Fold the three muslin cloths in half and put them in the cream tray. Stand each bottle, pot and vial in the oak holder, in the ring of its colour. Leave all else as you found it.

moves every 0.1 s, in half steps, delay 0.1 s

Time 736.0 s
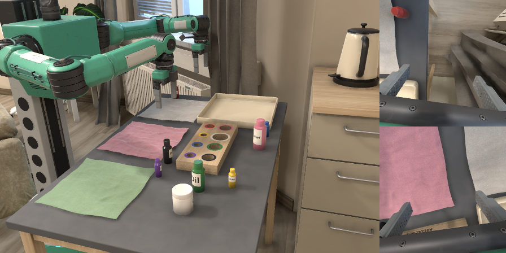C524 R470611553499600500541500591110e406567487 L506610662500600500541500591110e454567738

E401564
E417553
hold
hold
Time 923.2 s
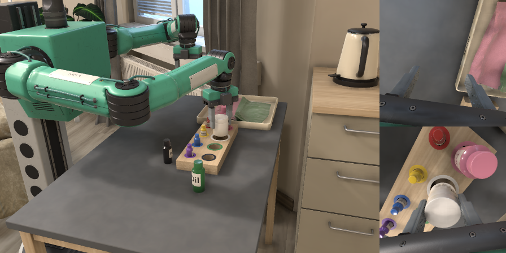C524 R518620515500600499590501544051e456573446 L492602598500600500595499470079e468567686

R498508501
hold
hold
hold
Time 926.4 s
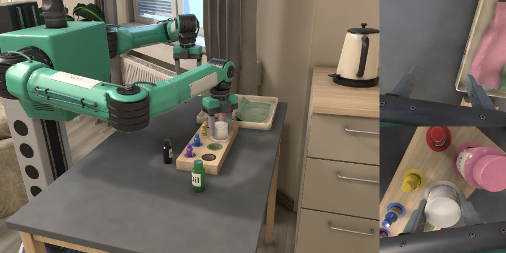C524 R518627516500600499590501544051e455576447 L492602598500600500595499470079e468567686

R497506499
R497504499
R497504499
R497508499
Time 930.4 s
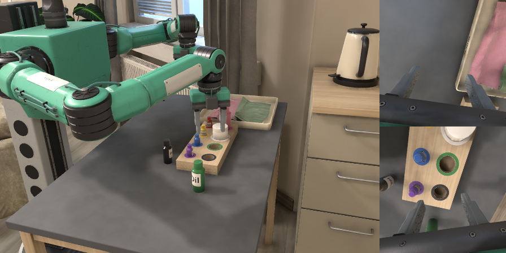C524 R507611483501600500600499509062e439569422 L492602598500600500595499470079e468567686

R474502419500528500500
R474502419500528500500
R475502421500526500500
R477504427500524500500
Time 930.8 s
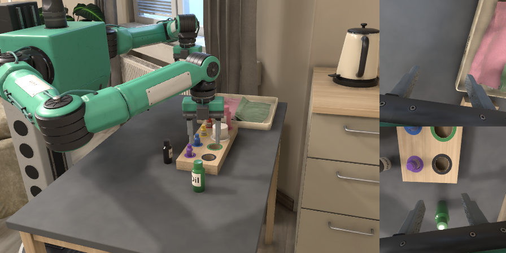C524 R502611466501600501599499488062e429570412 L492602598500600500595499470079e468567686

R478504436500522500500
R484504449498518501500
R487504461498514501500
R490502473500508500500
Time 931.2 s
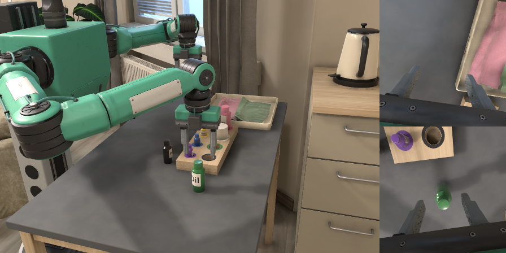C524 R499612453501600500596499473062e420570406 L492601598500600500595499470079e468567686

R495500484500504500500
R496500493500502500500
hold
R497498499
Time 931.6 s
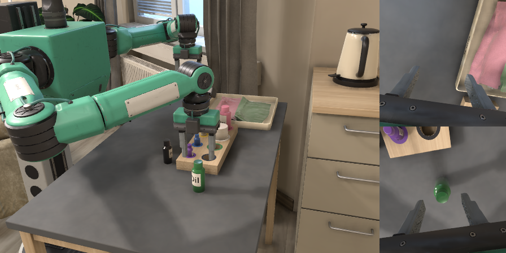C524 R498613450501600500595499470062e417571404 L492602598500600500595499470079e468567686

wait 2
R498502501
R498508501500500500497
R498520501
R497528499
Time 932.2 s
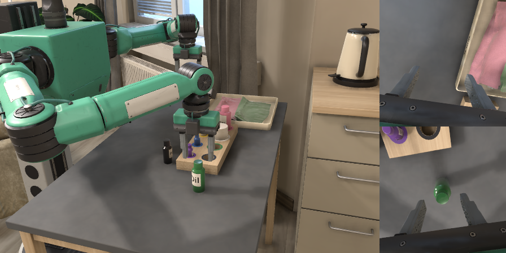C524 R498614450501600500595499470060e417571404 L492602598500600500595499470079e468567686

R497532499
R498532501500500500495
R497532502
R498530501500500500496
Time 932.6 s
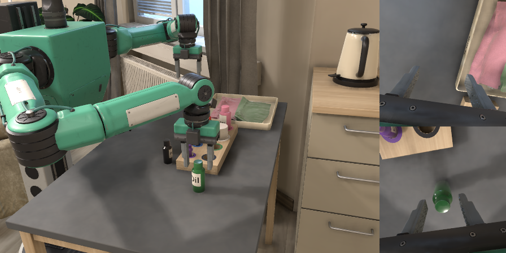C524 R498622450500600500595500470054e417574404 L492602598500600500595499470079e468567686

R497530499
R497530499
R497522499
R498512501
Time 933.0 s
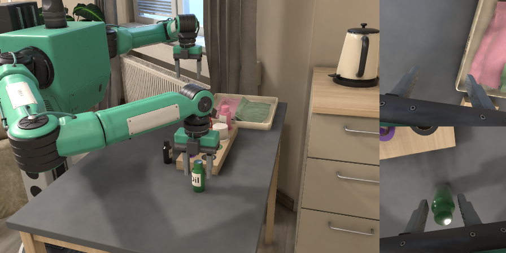C524 R498628450500600500595500470050e416577405 L492602598500600500595499470079e468567686

hold
R497500499
R497498499500500500494
hold
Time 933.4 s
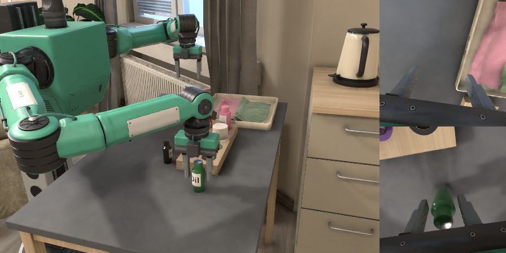C524 R498629450500600500595500470050e416578405 L492602598500600500595499470079e468567686

hold
R497498499500500500494
hold
R500498500500500500494
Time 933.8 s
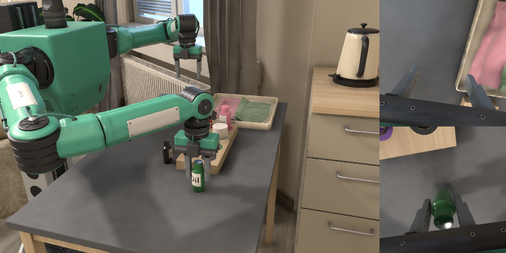C524 R498629450500600500595500470039e416578405 L492602598500600500595499470079e468567686

hold
R498500501500500500494
hold
hold
R497500499
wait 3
R497496499
R497492499
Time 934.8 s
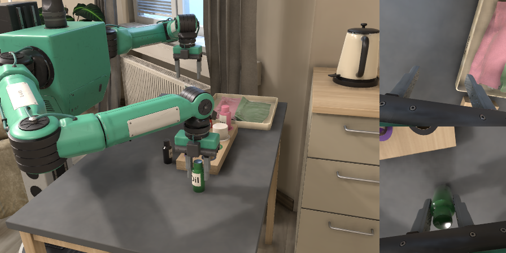C524 R498629450500600500595500470035e416578405 L492602598500600500595499470079e468567686

R498482501
R498474501
R499468503
R499464503
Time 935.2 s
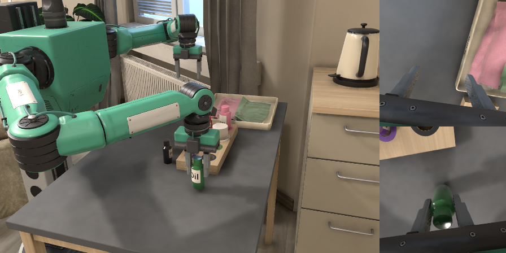C524 R498626450500600500595500470035e416577405 L492602598500600500595499470079e468567686

R500464507
R502464515
R509466532
R514468548
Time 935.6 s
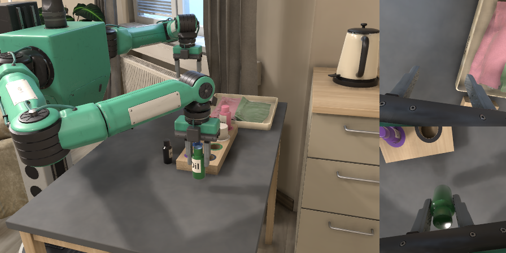C524 R498619453500600500595500470035e418574405 L492602598500600500595499470079e468567686

R517476556
R517486556
R518494557e541494531
R515498557500502500500
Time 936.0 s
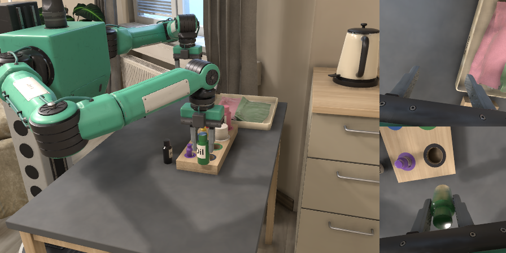C524 R502615464500600500595500470035e426572410 L492602598500600500595499470079e468567686

R516498559
R516500559
R517500560
R516500559
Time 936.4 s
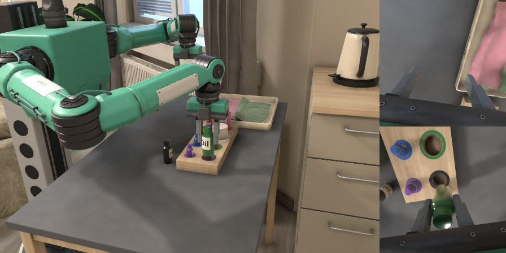C524 R506615477499600500595501469035e434572417 L492602598500600500595499470079e468567686

R515500557
R516500554
R513502546
R510504541
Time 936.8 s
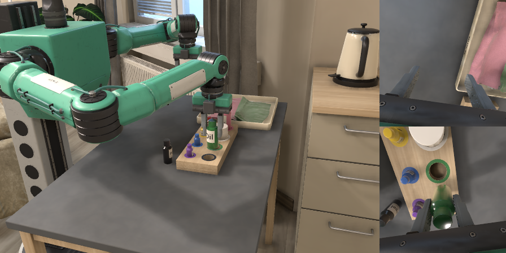C524 R510615489499600500595501469035e442572425 L492602598500600500595499470079e468567686

R504506533
R502510525
R501514516
R500516512
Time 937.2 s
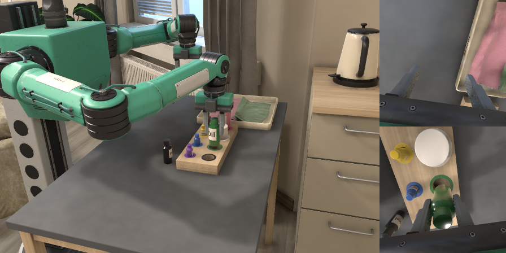C524 R512618496499600500595501469035e446573430 L492602598500600500595499470079e468567686

R498512508
R499506506
hold
hold
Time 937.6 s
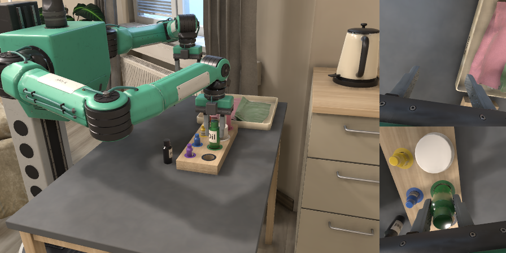C524 R512620498499600500595501469035e447574432 L492602598500600500595499470079e468567686

hold
R496498498
R496500498
R496504498
R499506498
R499506498
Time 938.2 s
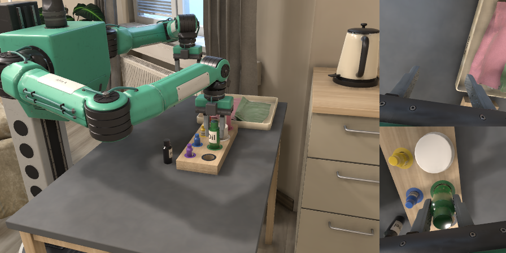C524 R512621497499600500595501469035e447575432 L492602598500600500595499470079e468567686

R497506499
R497506499
R497506499
R497504499
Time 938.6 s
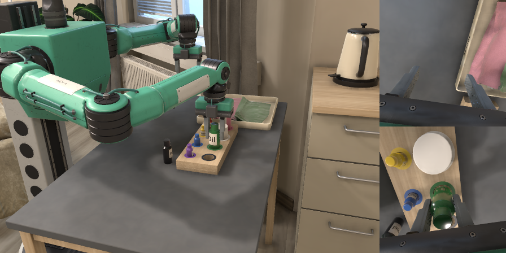C524 R512623497499600500595500469035e446576432 L492602598500600500595499470079e468567686

R497506499
R497506499
R496506498
R497504499
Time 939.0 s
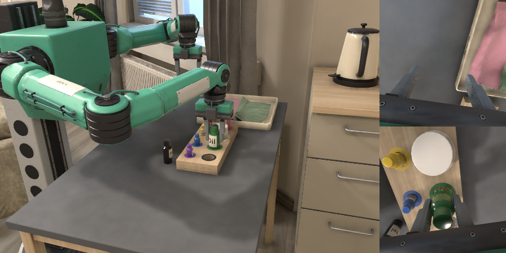C524 R512625497499600500595501469035e446577432 L492602598500600500595499470079e468567686

R497506499
R497506499
R499506498
R499498498
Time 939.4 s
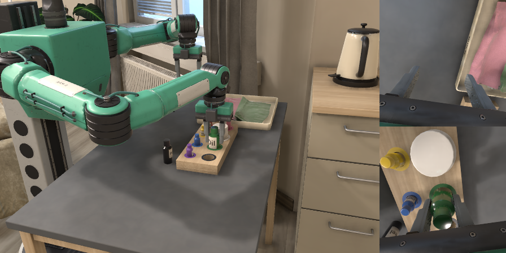C524 R512626497499600500595500469035e446577432 L492602598500600500595499470079e468567686

hold
hold
R497498499
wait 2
R497498499500500500512
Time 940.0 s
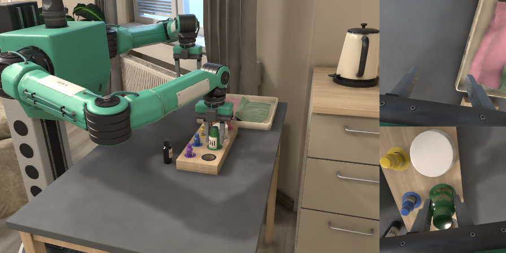C524 R512626497499600500595501469035e446577432 L492602598500600500595499470079e468567686

hold
hold
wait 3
R499496498
R498490497
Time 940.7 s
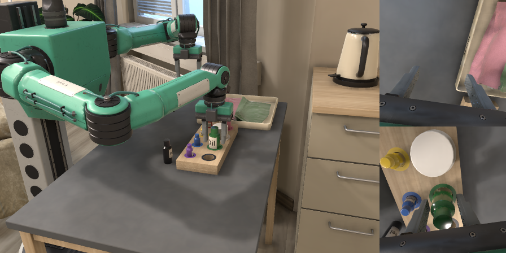C524 R512626497499600500595501469047e446577432 L492602598500600500595499470079e468567686

R496480498
R497468499
R497458499
R497456499
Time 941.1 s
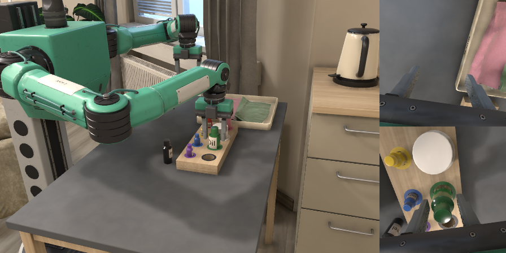C524 R512622497499600500595500469047e446575432 L492602598500600500595499470079e468567686

R499456498
R499456498
R497462499
R497472499
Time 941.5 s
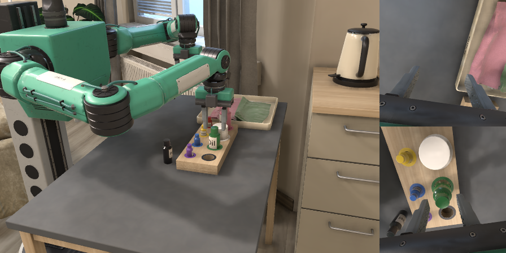C524 R512613497499600500595501469047e447571432 L492602598500600500595499470079e468567686

R497484499
hold
hold
hold
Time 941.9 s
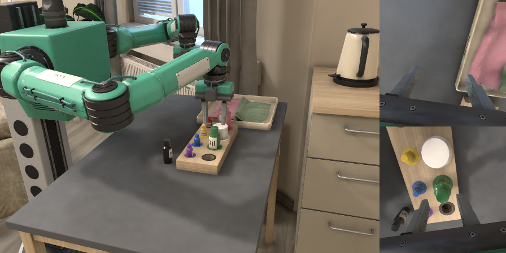C524 R512609497499600500595501469047e447569432 L492602598500600500595499470079e468567686

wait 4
R493498497
R488498496
R477498493
R469496492502500499503
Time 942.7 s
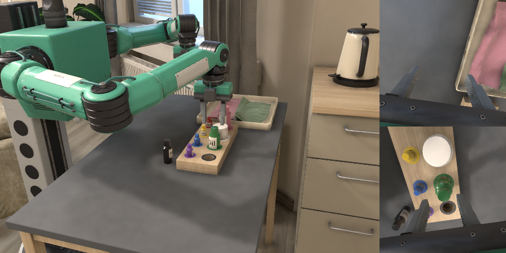C524 R510609497499600500595501469047e447569431 L492602598500600500595499470079e468567686

R457496489
R449496487
R442498487
R442498487500498500500
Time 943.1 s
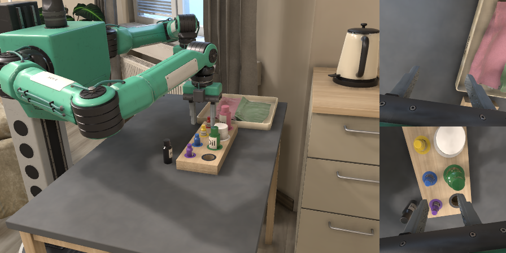C524 R501609495500600500595500469050e442570426 L492602598500600500595499470079e468567686

R442500487
R442502487500500500503
R442508487
R443512489
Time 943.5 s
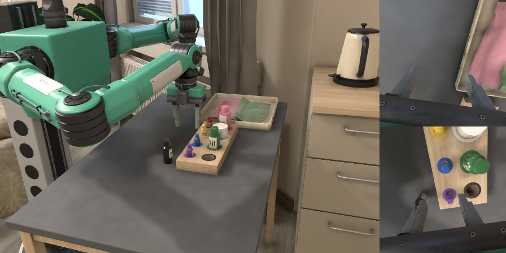C524 R489610492501600500595499470053e436571419 L492602598500600500595499470079e468567686

R446516490
R447516491
R454514491
R465512494
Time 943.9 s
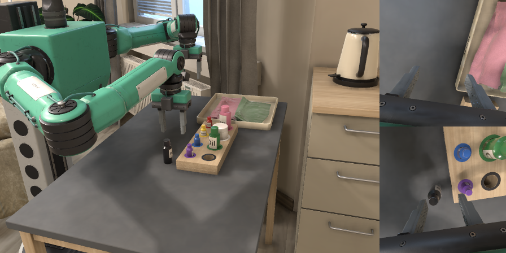C524 R478613490500600500595500470053e430573413 L492602598500600500595499470079e468567686

R476510496
R483506496
hold
hold
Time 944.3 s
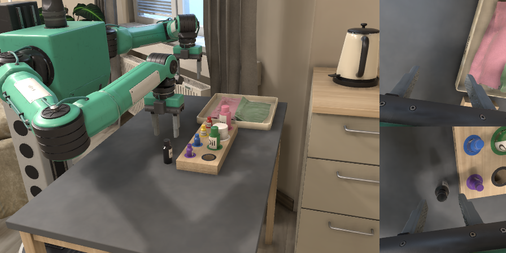C524 R474615489500600500595500470053e426574411 L492602598500600500595499470079e468567686

hold
hold
R498502501
R497508499502500499497
R497518499
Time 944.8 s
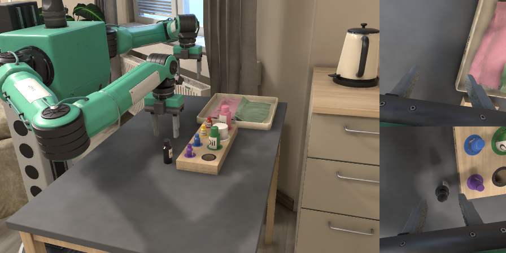C524 R474616490500600500595500470053e426574411 L492602598500600500595499470079e468567686

R497526499500500500500
R497530502
R498530501500500500496
R497528499
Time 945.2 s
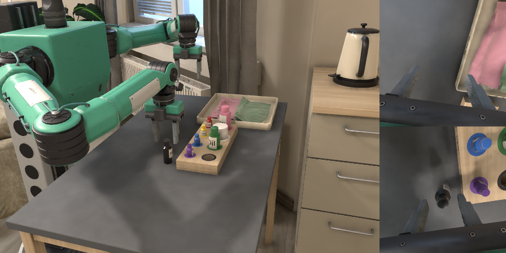C524 R474622490500600500595500470046e426577411 L492602598500600500595499470079e468567686

R497528499
R497530499
R497528499500500500497
R497520499
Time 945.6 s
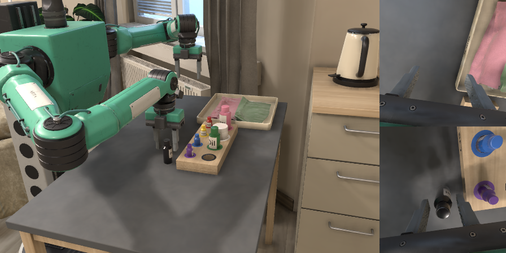C524 R474628490500600500595500470043e425581411 L492602598500600500595499470079e468567686

R497512499
hold
hold
R499498498500500500495
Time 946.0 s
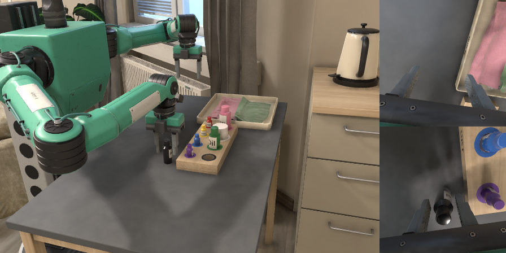C524 R474631490500600500595500470043e425582411 L492602598500600500595499470079e468567686

hold
R498498501500500500495
R498498501
R497498499500500500495
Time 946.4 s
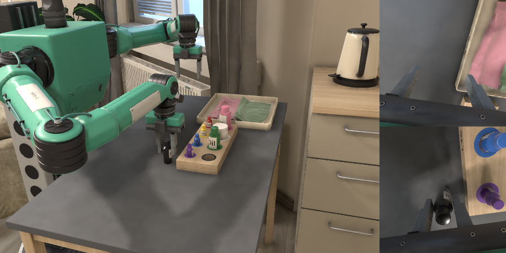C524 R474630490500600500595500470033e425582411 L492602598500600500595499470079e468567686

hold
R497498499500500500495
hold
R500498500499500498495
R499498498501500497504
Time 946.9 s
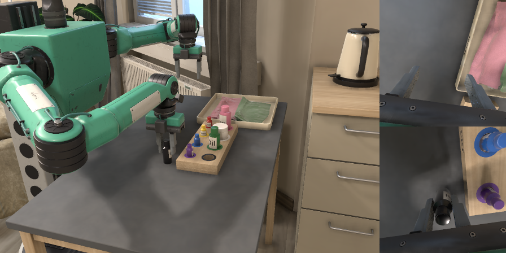C524 R474630490500600500595500470029e425582411 L492602598500600500595499470079e468567686

hold
R497500499500500500500
hold
hold
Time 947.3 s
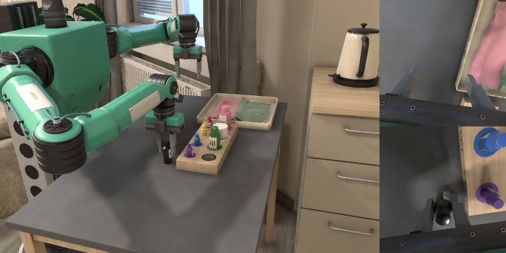C524 R474630490501600500595499470028e424582411 L492602598500600500595499470079e468567686

hold
R497496499
R497492499
R499486498
R497480499
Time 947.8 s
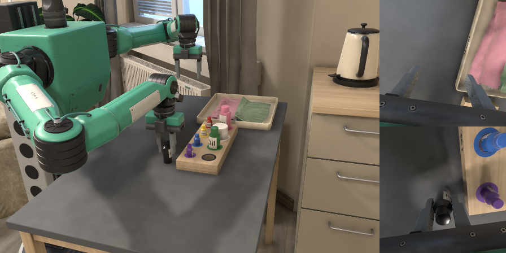C524 R474630490500600500595500470028e425582411 L492602598500600500595499470079e468567686

R497474499
R497468499
R499464498
R500460500
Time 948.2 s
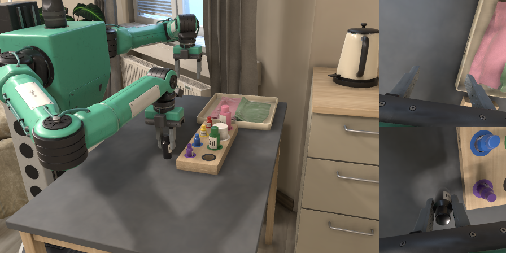C524 R474625489500600500595500470028e425580411 L492602598500600500595499470079e468567686

R500456500501500502500
R502454499
R515454493
R527456490
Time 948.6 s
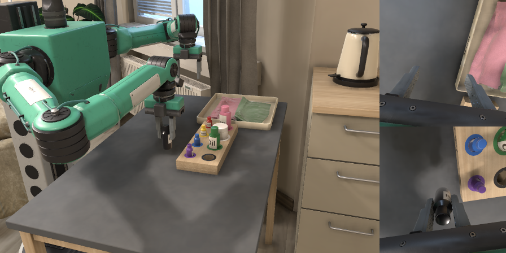C524 R474616489500600500595501470028e426575411 L492602598500600500595499470079e468567686

R537466488e515474509
R544480486
R546490487
R548494486
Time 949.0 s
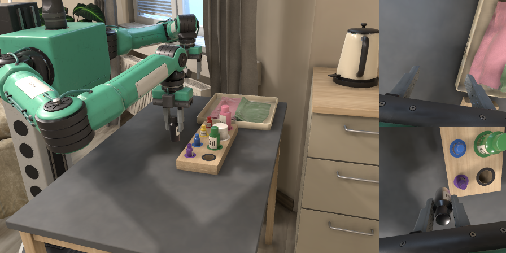C524 R482609487499600501595501470028e429571412 L492602598500600500595499470079e468567686

R550498485499500498500
R550500485
R548500486
R548502486
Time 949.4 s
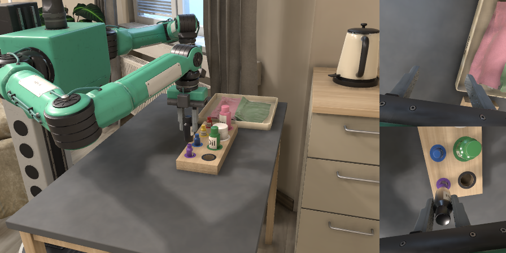C524 R493609484499600500595501470028e432570415 L492602598500600500595499470079e468567686

R545508485
R539518487
R529526489
R521532492
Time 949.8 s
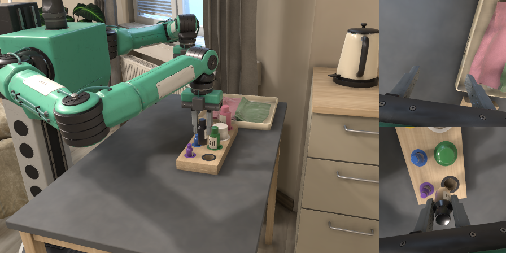C524 R503611482499600501595501470028e436571419 L492602598500600500595499470079e468567686

R511530495
R502528499
R499522498
R499516498
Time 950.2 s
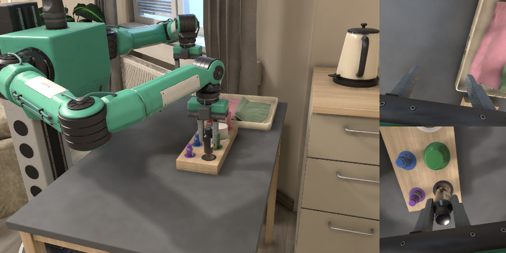C524 R506618481500600500595501470028e436574420 L492602598500600500595499470079e468567686

R497510499
R497506499
R497502499
hold
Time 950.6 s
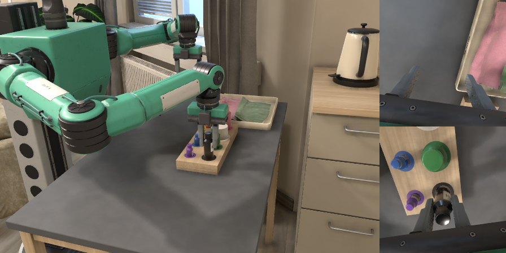C524 R506621481500600500595500470028e436575420 L492602598500600500595499470079e468567686

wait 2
R497500499
R497502499
R497504499
R497506499
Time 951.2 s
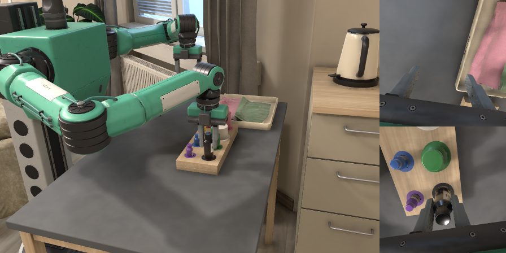C524 R506621481500600500595500470028e436576420 L492602598500600500595499470079e468567686

R499506498
R499506498
R497506499
R497506499
